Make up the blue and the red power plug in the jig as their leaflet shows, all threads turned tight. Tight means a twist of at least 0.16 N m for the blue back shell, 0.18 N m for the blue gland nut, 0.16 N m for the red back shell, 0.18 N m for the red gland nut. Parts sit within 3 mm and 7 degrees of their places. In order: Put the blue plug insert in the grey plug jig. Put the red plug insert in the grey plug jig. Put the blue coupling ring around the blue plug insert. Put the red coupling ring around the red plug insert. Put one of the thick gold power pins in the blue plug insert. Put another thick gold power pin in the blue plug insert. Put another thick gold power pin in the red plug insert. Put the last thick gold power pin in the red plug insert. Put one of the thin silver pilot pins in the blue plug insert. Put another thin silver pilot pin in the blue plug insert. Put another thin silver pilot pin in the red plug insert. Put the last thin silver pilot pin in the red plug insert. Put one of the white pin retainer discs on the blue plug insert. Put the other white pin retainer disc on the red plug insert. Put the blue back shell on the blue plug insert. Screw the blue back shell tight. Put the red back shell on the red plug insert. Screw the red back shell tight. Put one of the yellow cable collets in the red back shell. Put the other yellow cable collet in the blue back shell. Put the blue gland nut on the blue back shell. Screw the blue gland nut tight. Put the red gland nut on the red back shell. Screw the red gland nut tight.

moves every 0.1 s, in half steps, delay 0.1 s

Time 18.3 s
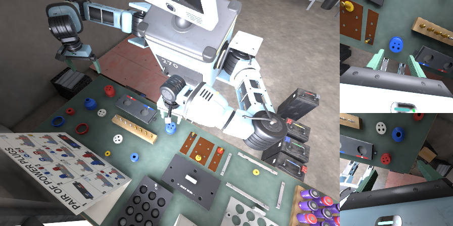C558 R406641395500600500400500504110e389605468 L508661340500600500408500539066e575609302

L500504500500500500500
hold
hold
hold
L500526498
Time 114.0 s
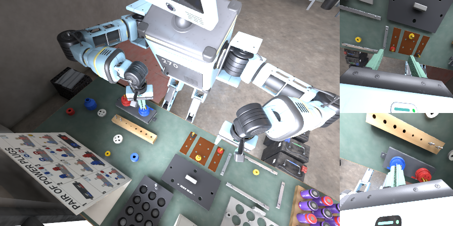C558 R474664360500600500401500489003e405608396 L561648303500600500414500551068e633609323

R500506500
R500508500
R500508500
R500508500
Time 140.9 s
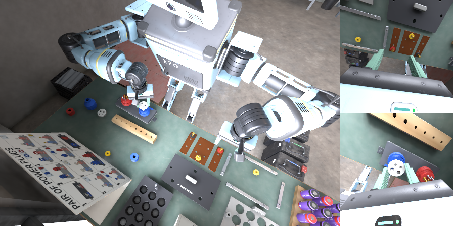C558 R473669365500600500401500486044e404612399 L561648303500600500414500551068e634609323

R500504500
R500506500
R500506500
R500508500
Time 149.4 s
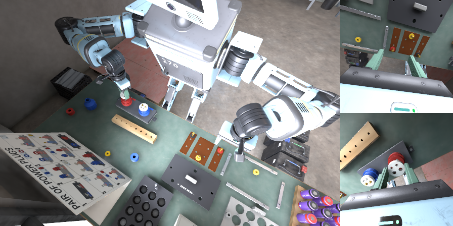C558 R448667380500600500435500576044e388612430 L561648303500600500414500551068e634609323

hold
R500504500
R502504500
R502504502
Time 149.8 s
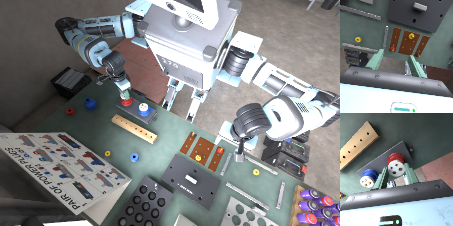C558 R448669380500600500435500576044e389613430 L561648303500600500414500551068e634609323

R500504500
R500506500
R500508500
R500508500
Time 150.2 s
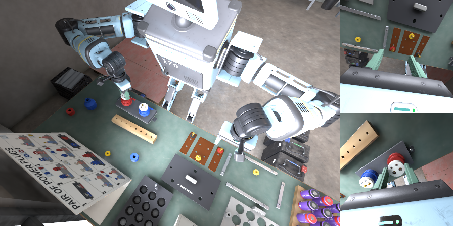C558 R448670380500600500435500576044e389614430 L561648303500600500414500551068e634609323

R500508500
R500508500
R500508500
R500506500
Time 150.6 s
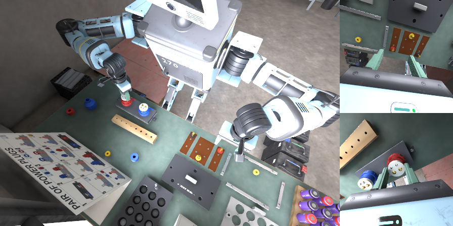C558 R448672380500600500435500576044e388615430 L561648303500600500414500551068e634609323

R500504500
R500504500
hold
R500502500
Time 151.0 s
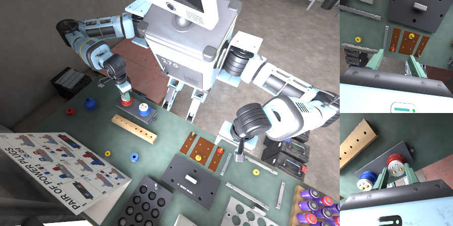C558 R448672380500600500435500576044e389615430 L561648303500600500414500551068e634609323

hold
hold
R500502500500500500510
hold
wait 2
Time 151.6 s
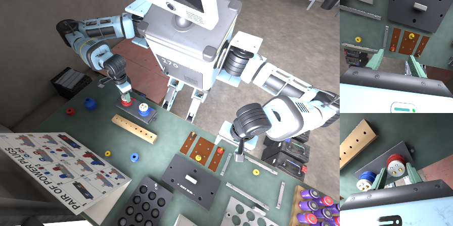C558 R448673380500600500435500576054e389615430 L561648303500600500414500551068e634609323

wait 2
R496474499e500480502
R488450498500498500504e496466512
R454446496500492500500
R416454493500486500506
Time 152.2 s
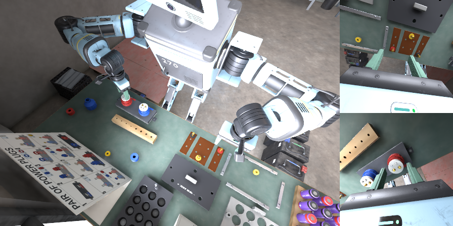C558 R444664380500600500433500575058e388610434 L561648303500600500414500551068e634609323

R392466491500480500500
R384478490500478500504
R382486490502476502500
R384492490502476502504
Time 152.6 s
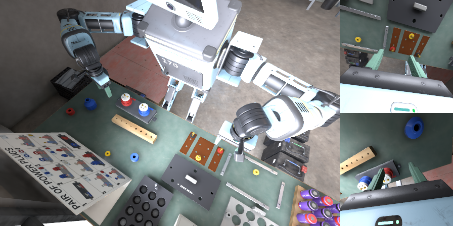C558 R420659378500600500422500563066e386610447 L561648303500600500414500551068e634609323

R386502491500478502500
R396516492500482502500e499504522
R434532495500490502500e501502510
R474542496500496502500
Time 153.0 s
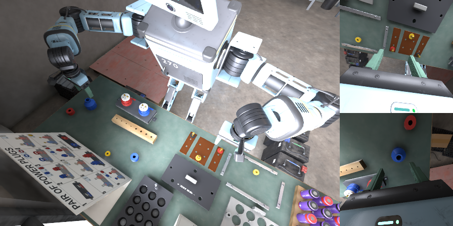C558 R399662376500600500415500553070e386611452 L561648303500600500414500551068e633609323

R494536497
R500530500
R500510500
hold
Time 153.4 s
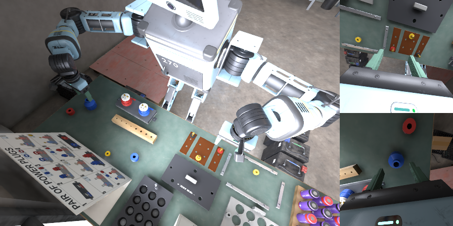C558 R398668376500600500415500552070e386613452 L561648303500600500414500551068e634608323

hold
hold
hold
R500524500
R502550500
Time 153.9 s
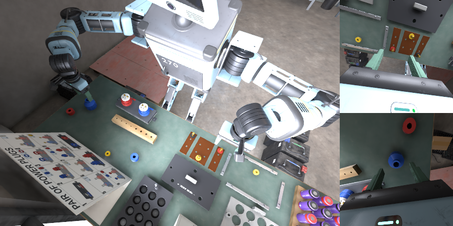C558 R398669376499600500415500552070e386613452 L561648303500600500414500551068e634608323

R500566500
R500568500
R500556500
R500538500
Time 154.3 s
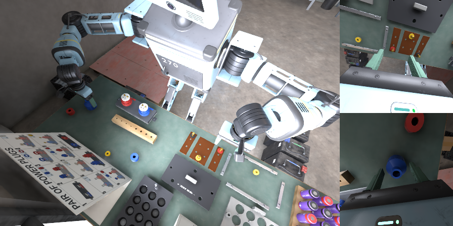C558 R399683376500600500415499552070e386618452 L561648303500600500414500551068e634608323

R500518500
hold
hold
R500498500500500498460
R500498500500500498460
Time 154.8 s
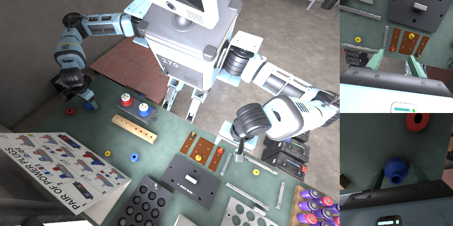C558 R399685376500600500415500552070e386619452 L561648303500600500414500551068e634608323

R500500500500500500460
R500500500500500500490
R500500500500500500490
R500500500500500500490
hold
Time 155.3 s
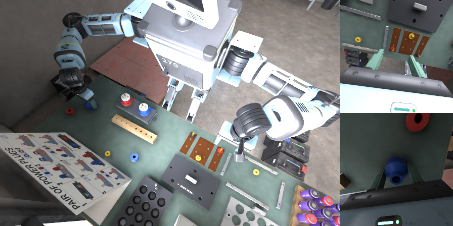C558 R399685376500600500415500552055e386619452 L561648303500600500414500551068e634608323

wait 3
R502472500500492500500
R506442499500478500500
R523416495500450500500e498468498
R541406494500424500500e497464490
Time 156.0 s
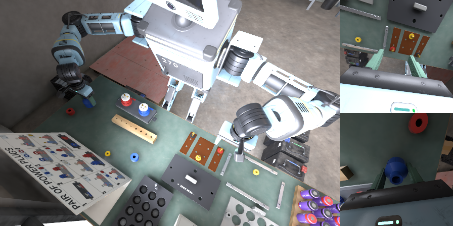C558 R401674376500600500406500535055e386615452 L561648303500600500414500551068e634608323

R562416492500408500500e499472480
R574436490500402500500e500482470
R581454487500402500500e501482460
R582472489502402500500e502486454
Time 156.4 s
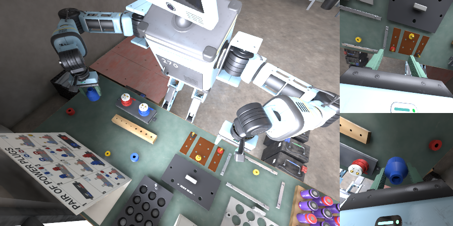C558 R416660374500600499406500465055e386610445 L561648303500600500414500551068e633609323

R582480489500400500500e505490452
R580484489500400498500e507490448
R580488489500402498500
R580490489500402500500
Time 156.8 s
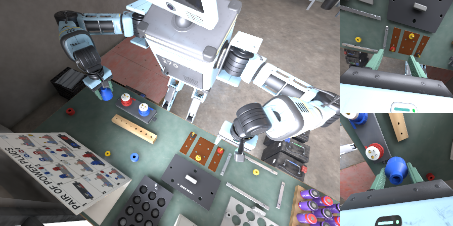C558 R433656371500600500456500410055e388608434 L561648303500600500414500551068e633609323

R584488489500402500500
R586488490500402500500e522490430
R588490488500400500500e529492423
R595494487498400498500e537494418
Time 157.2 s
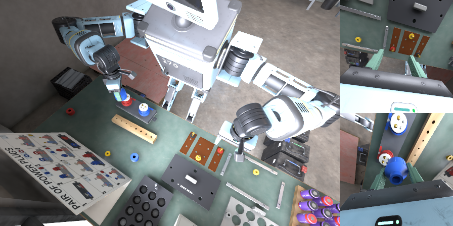C558 R452653369499600500529500404055e393606418 L561648303500600500414500551068e633609323

R605504486500404498500e544498411
R605512486500412500500
R576532490500438500500
R539544495498466498500
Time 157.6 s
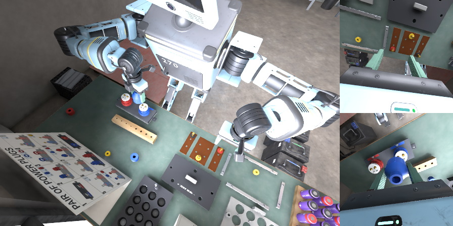C558 R472657366499600500579501439055e403608400 L561648303500600500414500551068e633609323

R512540500498486498500
R502526500
R500512500500500500500
R500504500
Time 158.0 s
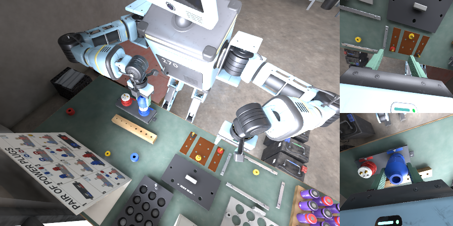C558 R474663366500600500583500445055e404612398 L561648303500600500414500551068e633609323

hold
hold
R500500500
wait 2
R498500498
R497502495
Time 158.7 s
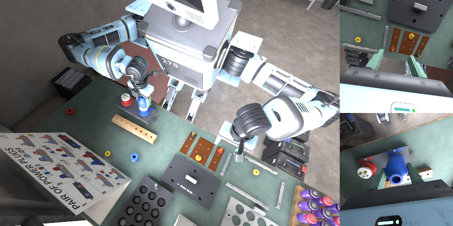C558 R474663366500600500583500444055e404612398 L561648303500600500414500551068e634609323

R495506493
R493506491
R495506493
R498508498
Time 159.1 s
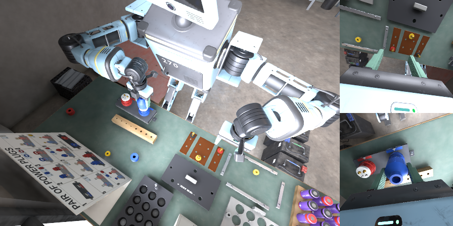C558 R473664364500600500583500444055e403613399 L561648303500600500414500551068e634609323

R502510500
R502510500
R500510500
R500510500
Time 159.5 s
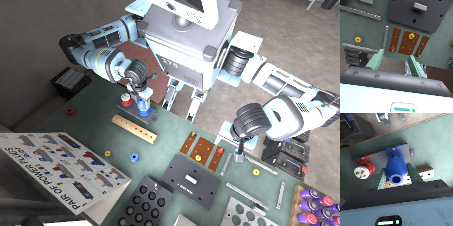C558 R473666364500600500583500444055e404614399 L561648303500600500414500551068e634609323

R500510500
R500510500
R500512500
R500512500
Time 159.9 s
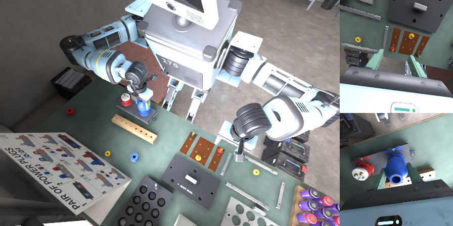C558 R473668364500600500583500444055e404616399 L561648303500600500414500551068e634609323

R500508500
R500504500
R500502500
R500504500
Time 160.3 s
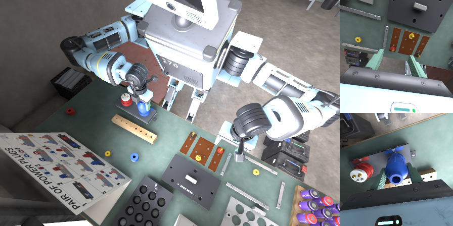C558 R473670364500600500583500444055e404617399 L561648303500600500414500551068e634609323

R500504500
R500504500
R500500500
hold
hold
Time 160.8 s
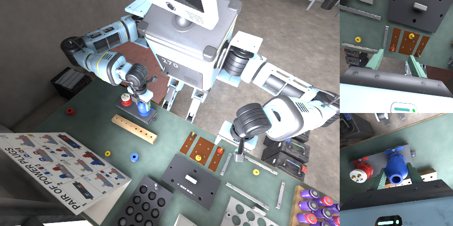C558 R473670364500600500583500444055e404617399 L561648303500600500414500551068e634609323

hold
hold
hold
hold
R500502500
R500504500
hold
R500500500
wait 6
R500498500
hold
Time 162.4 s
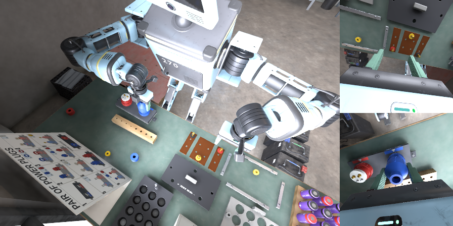C558 R473670364500600500583500444055e404617399 L561648303500600500414500551068e634609323

R500498500
hold
R500500498
hold
R500502500
hold
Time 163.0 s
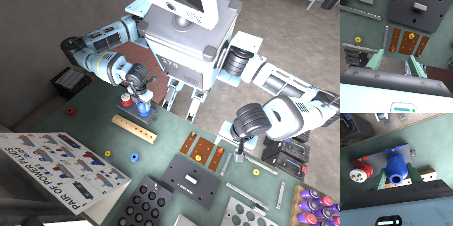C558 R473670364500600500583500444055e404617399 L561648303500600500414500551068e634609323

R498504500
R498504500
R500500500
hold
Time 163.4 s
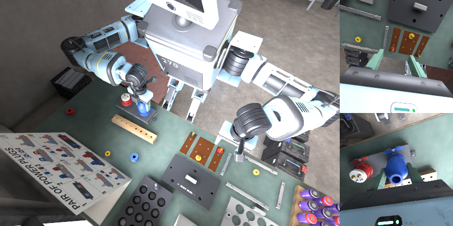C558 R473670364500600500583500444055e404617399 L561648303500600500414500551068e634609323

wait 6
R500502500
R500504500
R500506500
R500510500
R500500500
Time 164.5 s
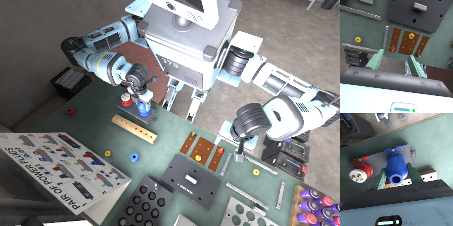C558 R473671364500600500583500444055e404617399 L561648303500600500414500551068e634609323

hold
hold
R500500500
hold
hold
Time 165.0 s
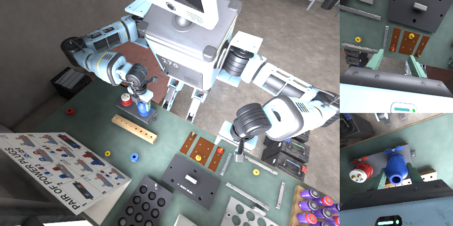C558 R473670364500600500583500444055e404617399 L561648303500600500414500551068e634609323

hold
R500496500
hold
R502498502
hold
R500502502
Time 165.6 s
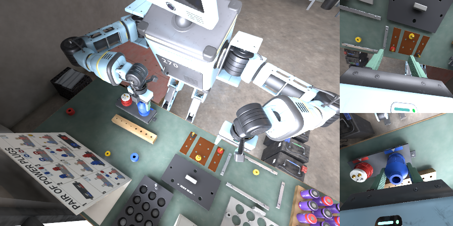C558 R473670364500600500583500444055e404617399 L561648303500600500414500551068e634609323

R500502500
R500504500
R500504500
R500504500
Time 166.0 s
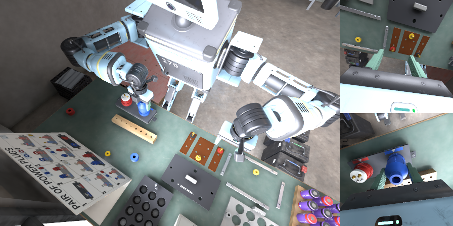C558 R473671364500600500583500444055e404617399 L561648303500600500414500551068e634609323

R500504500
R500504500
R500504500
R500504500
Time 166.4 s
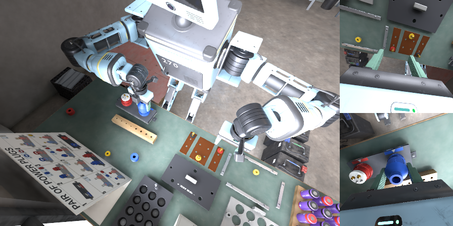C558 R473671364500600500583500444055e404618399 L561648303500600500414500551068e634609323

hold
R500502500
R500500500
hold
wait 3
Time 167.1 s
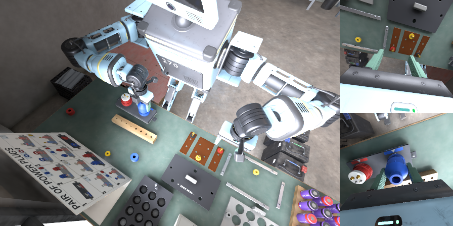C558 R473672364500600500583500444055e404618399 L561648303500600500414500551068e634609323

hold
R500500500500542500507
R500500500502584500500
R502500500502600500500
R502500502500602500500
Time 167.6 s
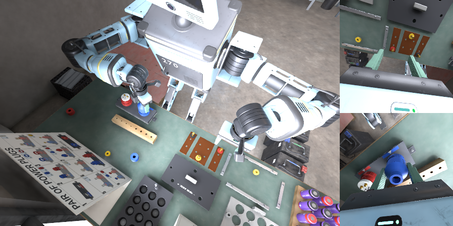C558 R473672364499600500547501411056e404619398 L561648303500600500414500551068e634609323

R502500500500604500500e500500500
R500500500500604498500
R500500500500602498500
R500500500500602500500
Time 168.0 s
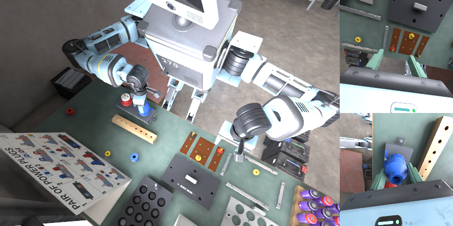C558 R473672365500600500471500404056e404620399 L561648303500600500414500551068e634609323

R502500500500602500500e502502498
R500500500500602500500
R500500500500602500500
R500500498500602500500
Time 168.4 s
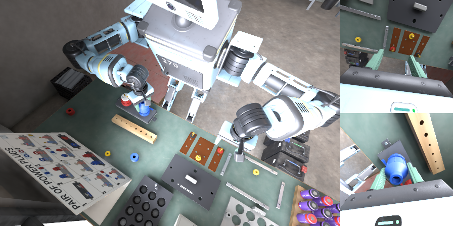C558 R473672365500600501413500451056e404621399 L561648303500600500414500551068e634609323

R500500498500602500500e500502500
R500500500500604500500
R500500500500604500500
R500500500500602500500
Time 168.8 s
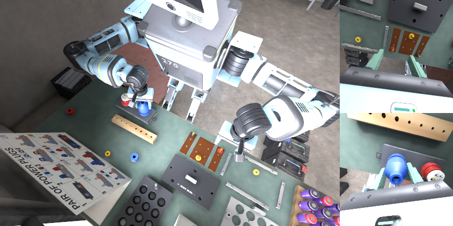C558 R473672365500600501403500526056e404622399 L561648303500600500414500551068e634609323

R500500500500602500500e502504500
R500500500500602502500
R500500500502602502500
R500500500502602500500
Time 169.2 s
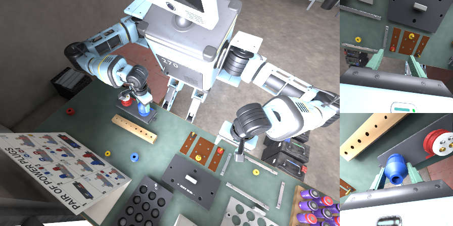C558 R474672364500600501448500586056e404624399 L561648303500600500414500551068e634609323

R500500500502602500500e500502500
R500500500502596502500
R500500502500560502500
R500500502500522500500
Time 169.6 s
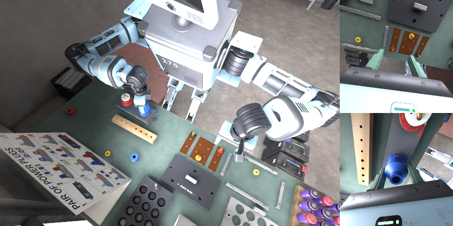C558 R474672364500600500509500600056e404625399 L561648303500600500414500551068e634609323

hold
hold
R500500500502500500510
hold
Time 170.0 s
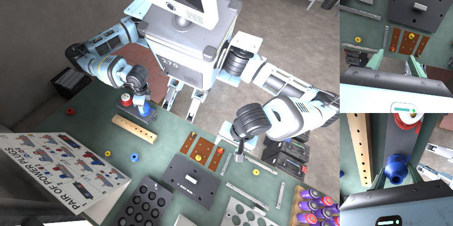C558 R474672364501600500511500599060e404625399 L561648303500600500414500551068e634609323

hold
hold
R500500500500492500500
R500500500500456500500
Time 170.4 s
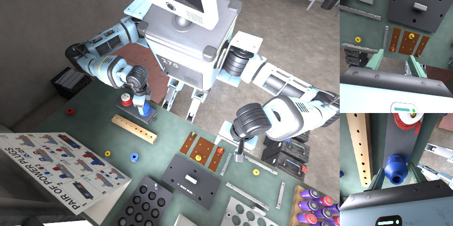C558 R474672364501600501509499600066e404625399 L561648303500600500414500551068e634609323

R500500500500418500500
R500500500498400500500e498490500
R500500500498396500500
R498500500500396500500
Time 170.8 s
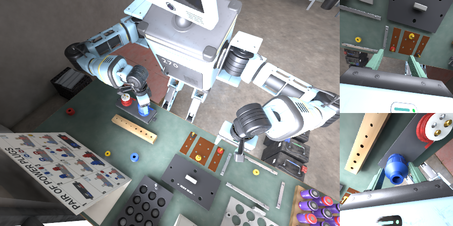C558 R474672364500600500444500583066e404623399 L561648303500600500414500551068e634609323

R500500500500396500500
R500500500500396500500e498490500
R500500500500394500500
R500500500500394500500
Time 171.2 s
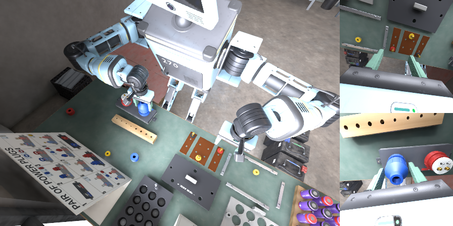C558 R473672364500600501402499518066e404622398 L561648303500600500414500551068e634609323

R500500500500396498500
R500500500500396498500
R500500500500396500500e500490498
R500500500498396500500
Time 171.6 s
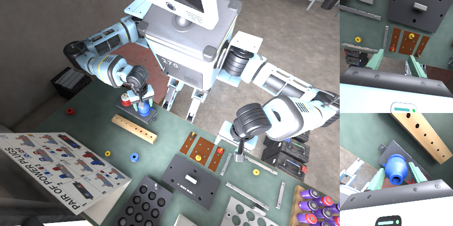C558 R473672364500600501417500444066e404621398 L561648303500600500414500551068e634609323

R500498500498396500500
R500500500500396500500
R500500500500396500500e500490498
R500500500500396500500
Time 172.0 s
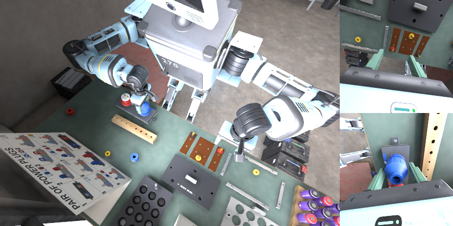C558 R474672364500600500481500402066e404620398 L561648303500600500414500551068e634609323

R500500500500396500500
R500500500500394500500
R500500500498394500500
R500500500498396498500e497492504
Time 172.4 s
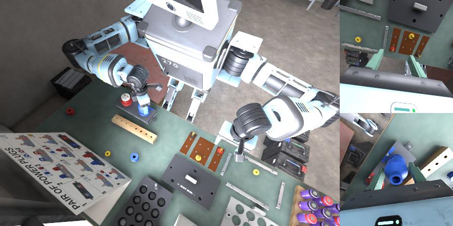C558 R474672364500600500557500418066e404619398 L561648303500600500414500551068e634609323

R500500500500396498500
R500500500500396500500
R500500500500396500500
R500500500498396500500
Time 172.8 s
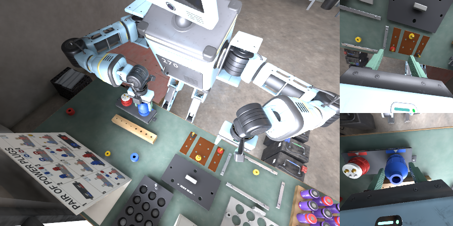C558 R474672364500600500598500481066e404618398 L561648303500600500414500551068e634609323

R500500500498396500500e500492500
R500500500500396500500
R500500500500402500500
R500500500500438500500
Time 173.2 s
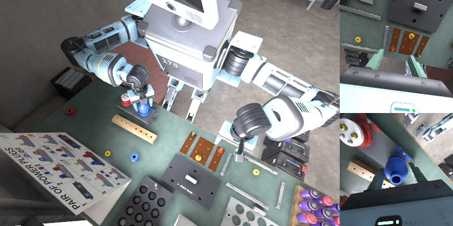C558 R474672364500600500584500555066e404617398 L561648303500600500414500551068e634609323

hold
hold
R500500500500500500487
hold
